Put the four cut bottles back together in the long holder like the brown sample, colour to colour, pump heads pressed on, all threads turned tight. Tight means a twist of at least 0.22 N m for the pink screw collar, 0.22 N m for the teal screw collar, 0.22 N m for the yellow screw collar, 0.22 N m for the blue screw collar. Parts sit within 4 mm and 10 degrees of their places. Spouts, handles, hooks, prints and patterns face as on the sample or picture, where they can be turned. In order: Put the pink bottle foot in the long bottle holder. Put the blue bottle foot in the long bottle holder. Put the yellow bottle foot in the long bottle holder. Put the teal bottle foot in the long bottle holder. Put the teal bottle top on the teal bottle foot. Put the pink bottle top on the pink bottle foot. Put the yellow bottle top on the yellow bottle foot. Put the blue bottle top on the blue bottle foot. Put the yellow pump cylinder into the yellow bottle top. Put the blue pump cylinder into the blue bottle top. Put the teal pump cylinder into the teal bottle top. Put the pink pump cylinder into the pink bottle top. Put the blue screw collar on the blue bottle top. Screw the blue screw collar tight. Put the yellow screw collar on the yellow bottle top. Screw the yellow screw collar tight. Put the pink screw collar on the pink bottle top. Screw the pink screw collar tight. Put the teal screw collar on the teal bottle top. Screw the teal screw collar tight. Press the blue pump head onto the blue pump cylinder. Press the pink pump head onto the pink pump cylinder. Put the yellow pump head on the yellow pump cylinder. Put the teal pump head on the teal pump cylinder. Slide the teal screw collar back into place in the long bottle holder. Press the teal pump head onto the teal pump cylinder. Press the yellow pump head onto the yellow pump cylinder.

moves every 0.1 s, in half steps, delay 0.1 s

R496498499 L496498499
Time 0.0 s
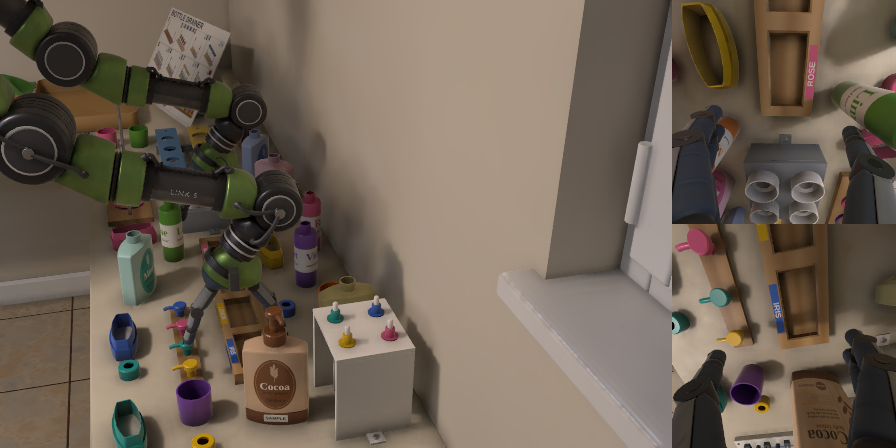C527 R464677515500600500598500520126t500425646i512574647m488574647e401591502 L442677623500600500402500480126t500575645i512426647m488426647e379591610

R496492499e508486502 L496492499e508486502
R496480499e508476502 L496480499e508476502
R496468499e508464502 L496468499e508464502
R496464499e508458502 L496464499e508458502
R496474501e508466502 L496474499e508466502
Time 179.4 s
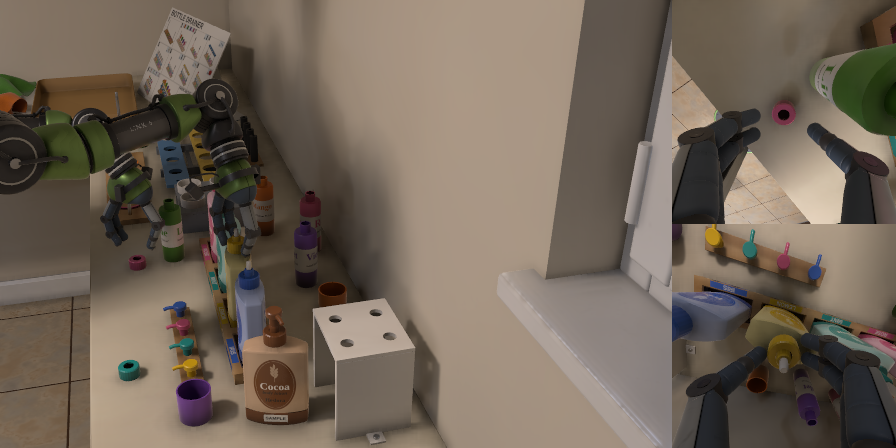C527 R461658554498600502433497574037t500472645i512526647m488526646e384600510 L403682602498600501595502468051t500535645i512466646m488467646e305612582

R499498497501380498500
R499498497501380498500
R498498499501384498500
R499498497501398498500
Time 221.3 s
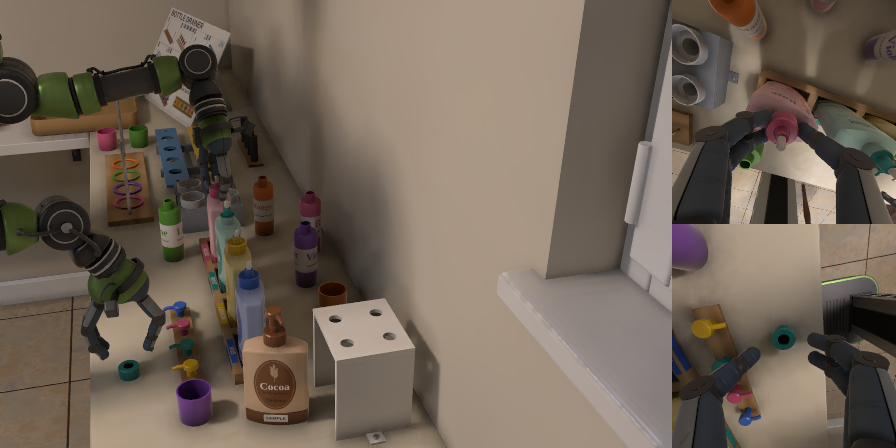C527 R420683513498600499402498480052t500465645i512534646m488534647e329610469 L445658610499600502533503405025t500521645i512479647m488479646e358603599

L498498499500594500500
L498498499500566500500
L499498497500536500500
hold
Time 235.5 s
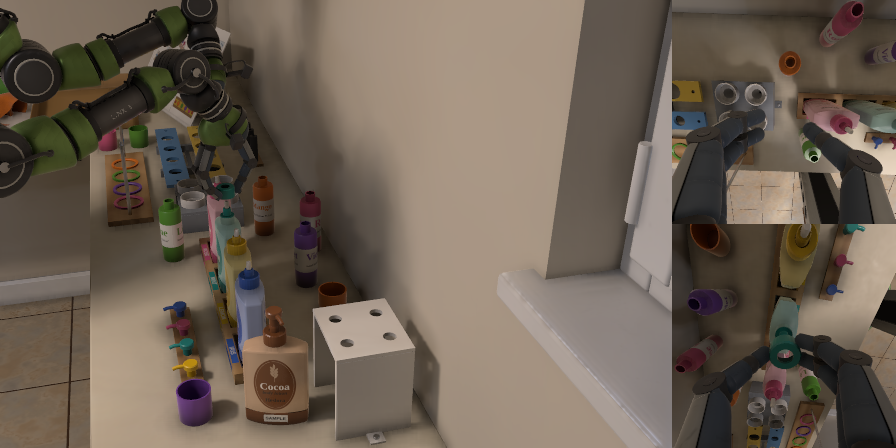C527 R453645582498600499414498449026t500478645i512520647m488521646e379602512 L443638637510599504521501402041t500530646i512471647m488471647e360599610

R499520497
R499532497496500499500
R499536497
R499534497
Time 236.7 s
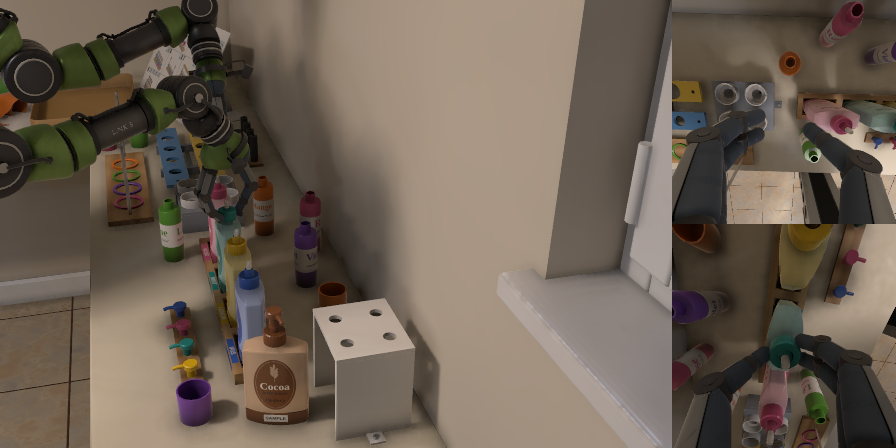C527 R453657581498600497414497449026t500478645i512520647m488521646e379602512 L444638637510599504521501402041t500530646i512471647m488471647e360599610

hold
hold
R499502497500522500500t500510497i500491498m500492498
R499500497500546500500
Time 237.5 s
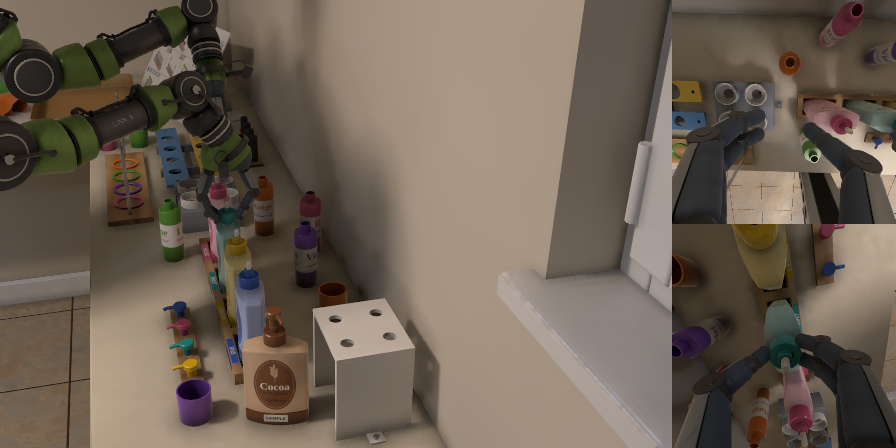C527 R453657581496600499400496500025t500478645i512520647m488521646e380599517 L443638637510599504521501402041t500530646i512471647m488471647e360599610

R499502497498622499500
R500502496498622499500
R499500497498622499500
R500500496498620499500
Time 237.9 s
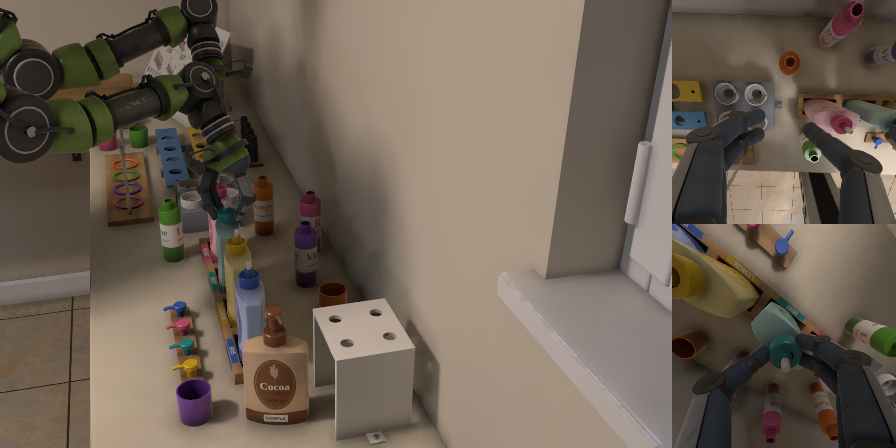C527 R453657581496600501419496558025t500478645i512520647m488521646e385593524 L443638637510599504521501402041t500530646i512471647m488471647e360599610

R498500495498604499500
R498500495498584499500
R496500494498552499500
hold
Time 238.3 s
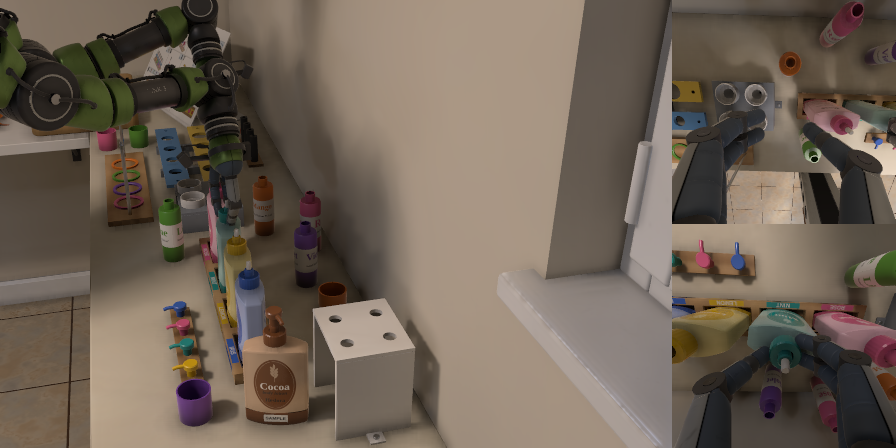C527 R453657582498600502467497594025t500478645i512520647m488521646e393583532 L444638637510599504521501402041t500530646i512471647m488471647e360599610

R498500495499510502500
hold
hold
R498500495500500500500
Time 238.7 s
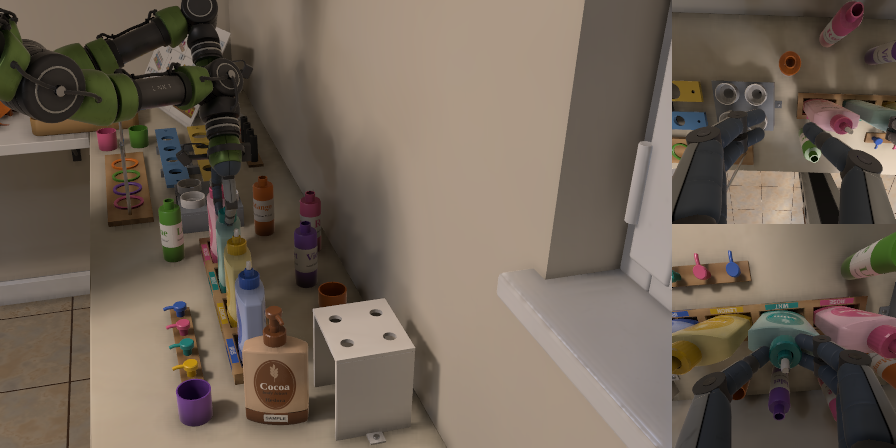C527 R453657582497600502471497596025t500478645i512520647m488521646e394582533 L443638637510599504521501402041t500530646i512471647m488471647e360599610

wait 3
Rt500508498i500493498m500493498
Rt500503499i500497499m500498499
Rt500499500i500501500m500501500
Rt500498500i500502500m500502500
Rt500497500i500503500m500503500
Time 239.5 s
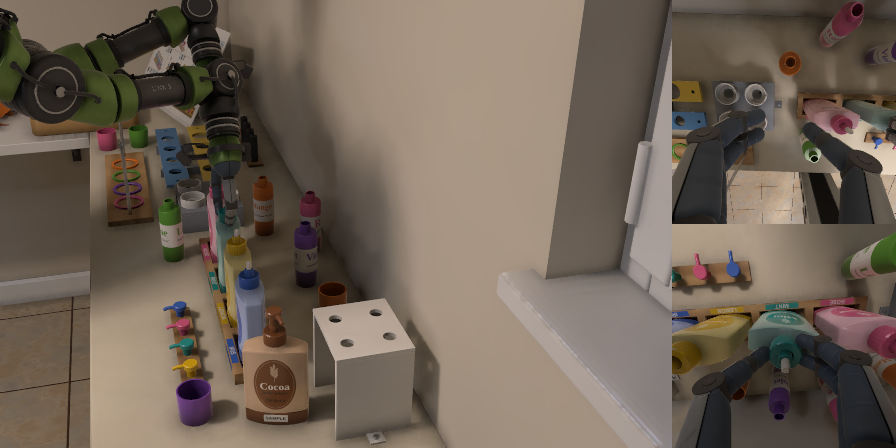C527 R453657581497600502471497596027t500477645i512521647m488522646e394582533 L443638637510599504521501402041t500530646i512471647m488471647e360599610

Rt500496500i500503500m500503500
Rt500498500
Ri500503500
R499498497500496500500t500499500m500501500
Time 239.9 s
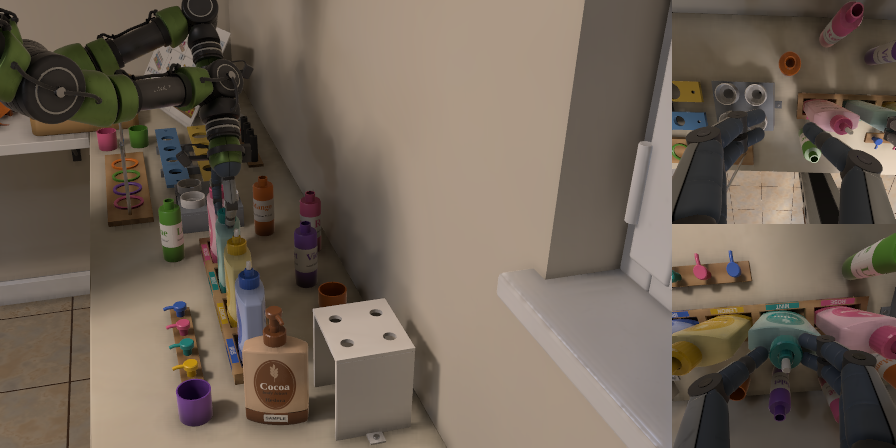C527 R453658581497600502471498596035t500474645i512525647m488525646e394582533 L444638637510599504521501402041t500530646i512471647m488471647e360599610

R499498497500478500500
R499496497500454500500
R497496497501424498500
R497498497503402499500
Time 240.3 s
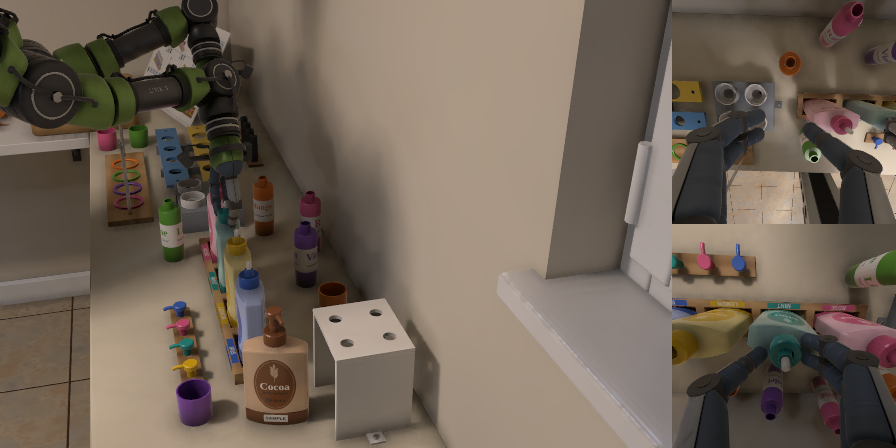C527 R453658581497600501456497590036t500473645i512527647m488526646e393583532 L444638637510599504521501402041t500530646i512471647m488471647e360599610

R497498497503386499500
R499498497501382498500
R499498497501380498500
R499498497501380498500
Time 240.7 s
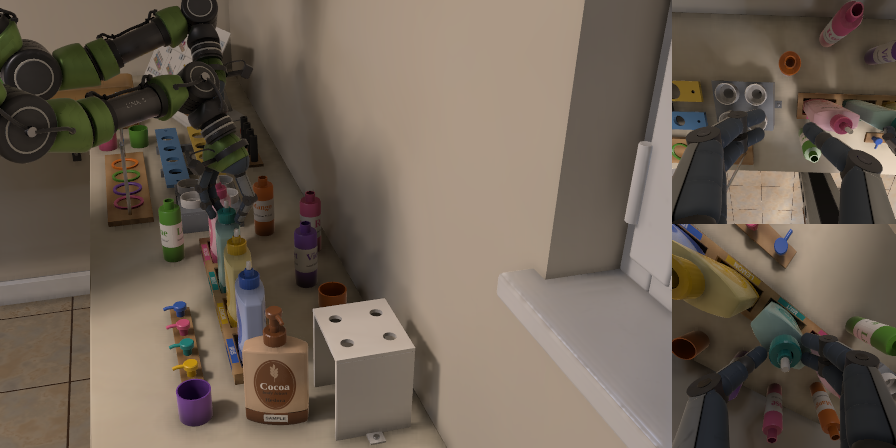C527 R453657582496600500410497544037t500473645i512527647m488526646e385594524 L443638637510599504521501402041t500530646i512471647m488471647e360599610

R499498497503380499500
R499498497503384497500
R500498496503398497500
R500498496503420497500
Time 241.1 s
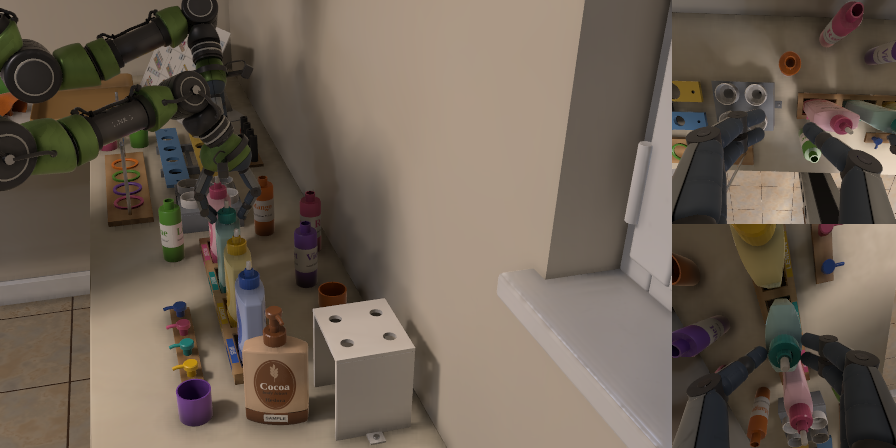C527 R453657582498600499405497469037t500473645i512527647m488526646e379601513 L444638637510599504521501402041t500530646i512471647m488471647e360599610

R499498497501450498500
hold
R499500497500492500500
hold
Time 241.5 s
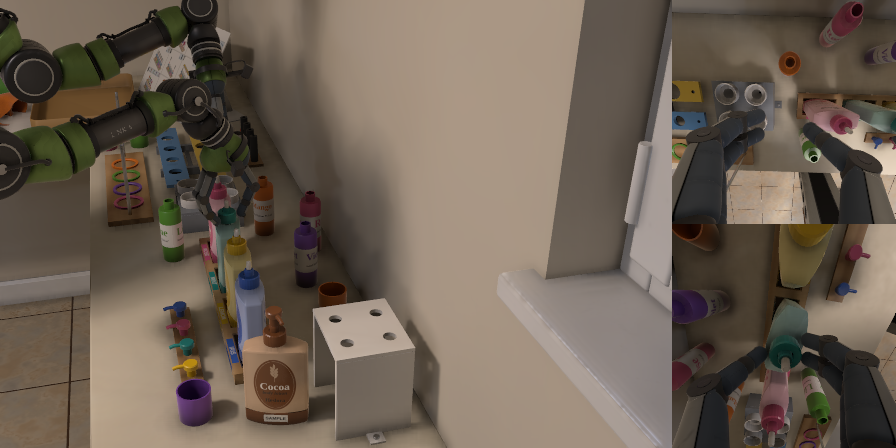C527 R453657582499600499414498449037t500473645i512527647m488526646e378602511 L444638637510599504521501402041t500530646i512471647m488471647e360599610

hold
Rt500503500i500495499m500496500
Rt500504500i500494499
Rt500504500m500496500
Rt500504500i500495500m500496500
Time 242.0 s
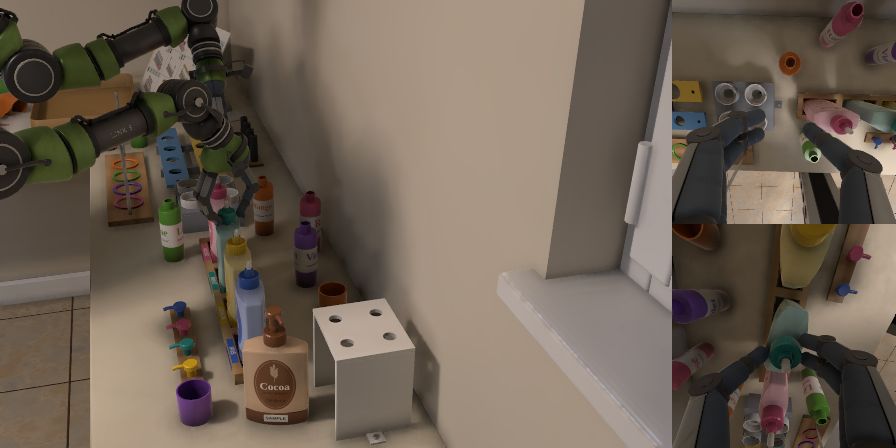C527 R453657582499600499414498449031t500475645i512523646m488523646e378602511 L444638637510599504521501402041t500530646i512471647m488471647e360599610

Rt500499500i500496500m500496500
Rt500501500i500500501m500499500
Rt500505499i500498499m500497499
Rt500510497i500495498m500495498
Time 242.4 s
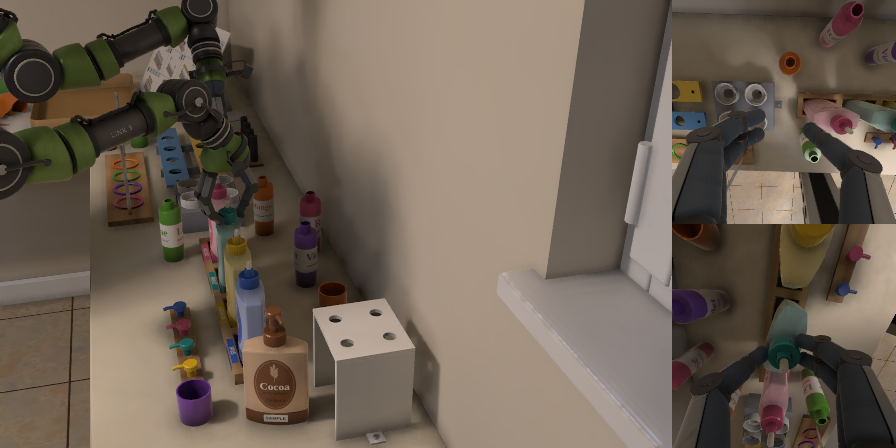C527 R453657582498600499414498449028t500476645i512521647m488522647e378602511 L443638637510599504521501402041t500530646i512471647m488471647e360599610

Rt500511496i500493497m500493497
Rt500510497m500492498
R499498497500504500500t500510497i500492498m500491498
R497498497500522500500
